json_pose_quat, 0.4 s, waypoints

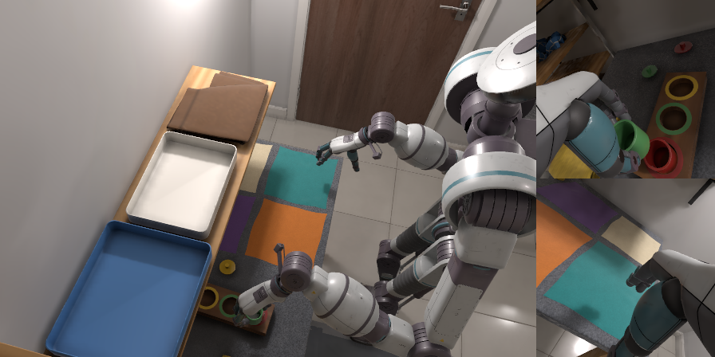R 355 -218 112, 0 0 -100, 100 0 0, 119, tips 21 -14 152, 30 130 154, 6 130 155. L 523 423 138, 0 0 -100, -77 -64 0, 46, tips 21 -24 153, 30 -90 154, 5 -90 155. Base. Camera 420 898 1522, 10 -57 -82, -97 -23 4
{"right": {"position": [0.355, -0.218, 0.112], "rotation": [0.000, 0.707, 0.707, -0.001], "gripper": 0.119, "thumb": [0.021, -0.014, 0.152], "index": [0.030, 0.130, 0.154], "middle": [0.006, 0.130, 0.155]}, "left": {"position": [0.523, 0.423, 0.138], "rotation": [0.001, 0.906, -0.422, -0.002], "gripper": 0.046, "thumb": [0.021, -0.024, 0.153], "index": [0.030, -0.090, 0.154], "middle": [0.005, -0.090, 0.155]}, "base": [0.000, 0.000, 0.000]}

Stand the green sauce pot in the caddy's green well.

{"right": {"position": [0.355, -0.218, 0.113], "rotation": [0.000, 0.707, 0.707, 0.000]}, "left": {"position": [0.588, 0.399, 0.132], "rotation": [-0.001, 0.906, -0.423, 0.001], "gripper": 0.031, "thumb": [0.022, -0.040, 0.150], "index": [0.030, -0.080, 0.153], "middle": [0.006, -0.084, 0.153]}}
